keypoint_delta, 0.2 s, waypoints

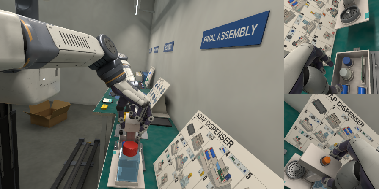R -5 200 456, 0 100 0, 100 0 7, 36, tips 15 22 124, 23 72 125, 6 72 125, -10 43 56, -22 42 51. L 9 344 677, -3 100 -7, -57 4 82, 27, tips 15 -18 124, 16 -76 125, 6 -43 74, -10 -40 66, -21 -39 59. Base. Camera 447, 3 22 97, 99 -12 0

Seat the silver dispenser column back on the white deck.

R500509583515500501486500499t504531490i498484496m499486495r500500500l501499501 L500493553482494445491489467t500500500i500500500m500500500r500500500l500500499 B500500500
